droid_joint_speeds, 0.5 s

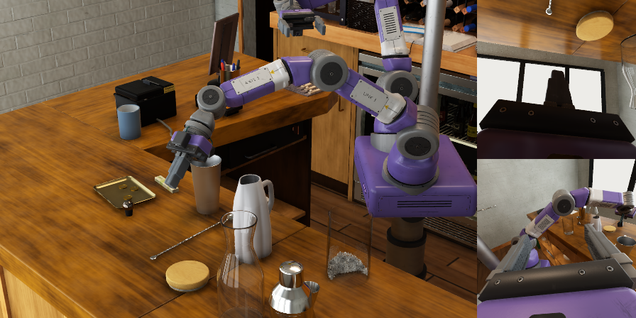R joints -7 1 -14 107 61 100 68, 319 -82 408, -20 98 -7, 98 20 2, 94. L joints -10 47 -36 60 -42 42 61, 662 446 190, 41 64 -64, -79 61 10, 0. Torso joints 365. Camera 448 2031 983, 3 -91 -42, -100 -2 -2

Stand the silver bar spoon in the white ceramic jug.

[0.00, 0.00, 0.00, 0.00, 0.00, 0.00, 0.00, 0.00, 0.37, 0.15, 0.41, -0.31, 0.37, 0.19, -0.45, 0.66, 0.000]
